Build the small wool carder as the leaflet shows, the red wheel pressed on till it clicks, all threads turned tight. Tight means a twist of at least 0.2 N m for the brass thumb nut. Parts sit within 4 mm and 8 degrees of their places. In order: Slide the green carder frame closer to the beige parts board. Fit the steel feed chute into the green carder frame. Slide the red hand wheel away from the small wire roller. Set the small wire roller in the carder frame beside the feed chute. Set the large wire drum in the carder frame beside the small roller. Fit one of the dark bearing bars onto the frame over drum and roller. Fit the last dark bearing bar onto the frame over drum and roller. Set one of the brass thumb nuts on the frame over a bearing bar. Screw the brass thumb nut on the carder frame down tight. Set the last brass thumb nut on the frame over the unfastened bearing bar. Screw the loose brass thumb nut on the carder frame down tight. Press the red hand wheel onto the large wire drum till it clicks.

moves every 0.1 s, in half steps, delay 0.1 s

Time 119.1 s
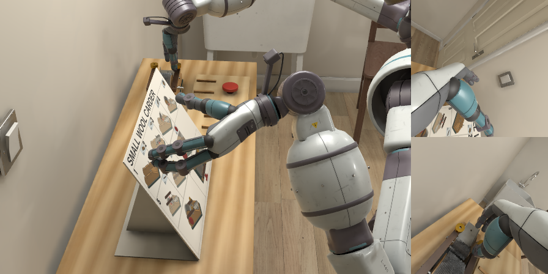C534 R473709677499600500488500599047t519519654i534587655m509587654e583640693 L485649477409516537529464589119t521514652i530370654m506370654e587722430

R516500535t503510499
R528502524t499512498
R537500512t494510498
R538500499t491511498
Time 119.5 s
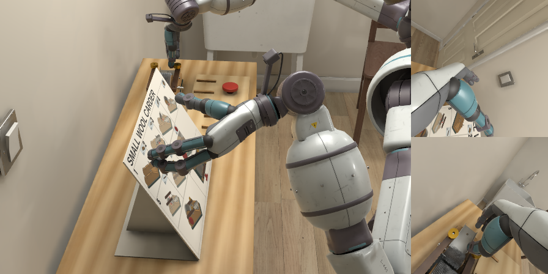C534 R476709682498600500489500599044t535523654i534587655m509587654e586640697 L484650477409516537530464589119t521514652i530370654m506370654e587722430

R535500488t487511499
R526502478t484509499e508490504
R513504472t481506499
R497504466t479502499
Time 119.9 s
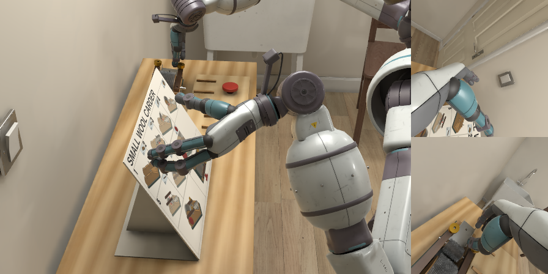C534 R480708678498600500490500599032t537534652i534587655m509587654e588639699 L484649477409516537530464589119t521514652i530370654m506370654e587722430

R489504466t479498500
R493502476t476494500
Rt476493499
Rt483498498
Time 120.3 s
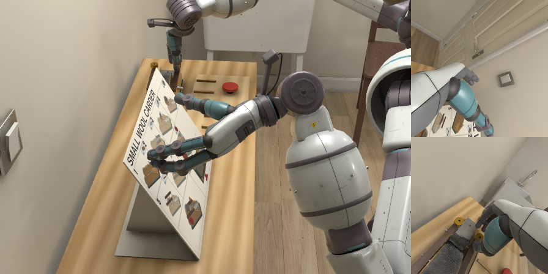C534 R477709673499600500489500599035t515532652i534587655m509587654e584640695 L484650477409516537529464589119t521513652i530370654m506370654e587722430

Rt499497500
R496502501t512497502
R484500508t515498502
R475500519
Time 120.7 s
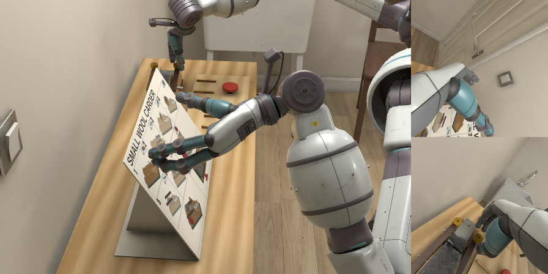C534 R477709674499600500489500599038t513529652i534587655m509587654e585640695 L485649477409516537530464589119t521514652i530370654m506370654e587722430

R475500531498500501500t508502501e497500495
R484500537t506505500e501498502
R500498539t504507500
R514502536t500509499
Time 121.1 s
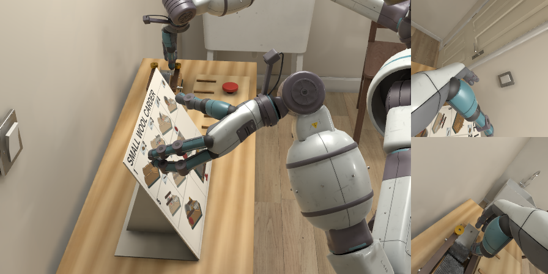C534 R473708679499600499488501599043t525524654i534587655m509587654e583640694 L485649477409516537530464589119t521514652i530370654m506370654e587722430

R528500524t497508499
R537500512t493506499
R537500494t490501499
R530500480t491497500
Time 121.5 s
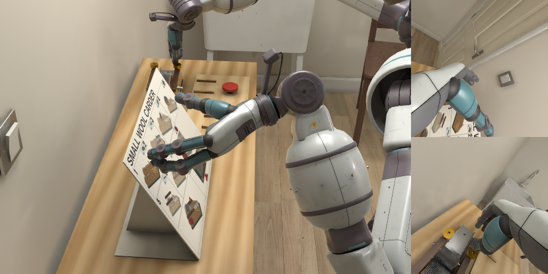C534 R478708683498600499489501599031t526536653i534587655m509587654e588640699 L484649478409516537530464589119t521513652i530370654m506370654e587722430

R515502468t493494500
R500502464t495492501e491494487
R487502466t498490502e483496478
R474500476t502490502e478502474
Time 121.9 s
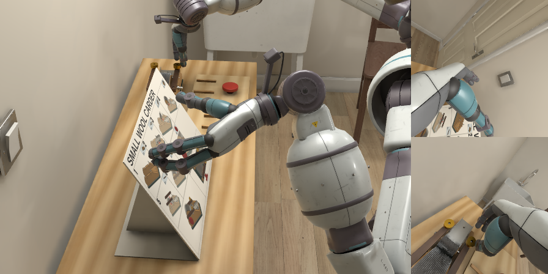C534 R481709677498600499488500599032t515535651i534587655m509587654e589639700 L485649478409516537530464589119t521513652i530370654m506370654e587722430

R467500491t506492502e474504472
R465502505t509496501
R473502521t509501501
R485504532t508504500
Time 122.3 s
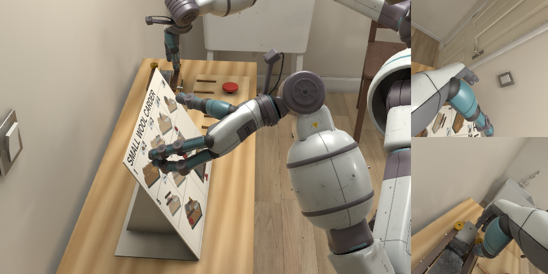C534 R474708676499600499488501599045t518521654i534587655m509587654e584640694 L485649477409516537529464589119t521514652i530370654m506370654e587722430

R500502536501500502500t504506499
R513500534t501508499
R527498525t497511499
R534498515t493513498e529490529
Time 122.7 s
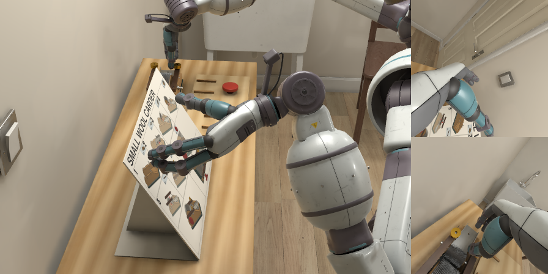C534 R474709681498600499488501599047t531519654i534587655m509587654e585641696 L485650477409516537529464589119t521513652i530370654m506370654e587722430

R538500503t492514498e524484522
R539500491t487515498
R535500477t484514498
R524502467t482512498
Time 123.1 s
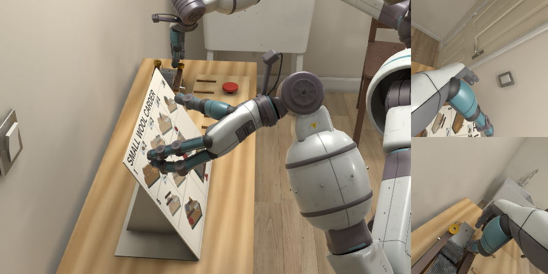C534 R480708679497600499489500599039t538528653i534587655m509587654e588639700 L484650477409516537530464589119t521513652i530370654m506370654e587722430

R499502467t479507499
R478502474t479501499
R482500483t478496500
R496500491t479491500
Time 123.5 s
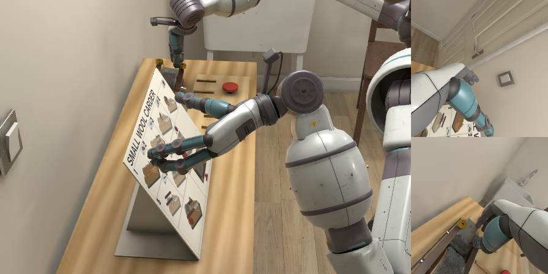C534 R478709674498600500489500599024t526543651i534587655m509587654e586639697 L484650478409516537530464589119t521514652i530370654m506370654e587722430

Rt479488500
Rt483491499
Rt493495499
R500502500t510501502i500497500m500498500
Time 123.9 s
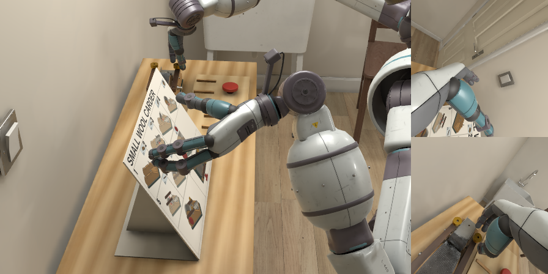C534 R478708673498600500488500599036t506530651i534587655m509587654e585640696 L485649477409516537530464589119t521514652i530370654m506370654e587722430

R501502490t515502502i500499500m500499500
R502500484500494500500t514510500i500496499m500497499
R503500491500460500500t507502501i500498500m500499500e525490527
R504500499500424500500t503503500i500498500m500498500e556486559
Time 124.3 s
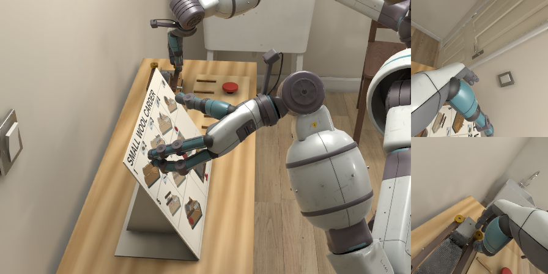C534 R478709671498600500483500599030t520534652i534584654m509585654e585640696 L485650477409516537530464589119t521514652i530370654m506370654e587722430

R506500506500406500500t502509498i499495499m500495499
R503498505500402500500t500499500i500499500m500501500e575508575
R502500503498402501500i500501500m500500501
R502500503498404504500t499493502m500501501e571526566
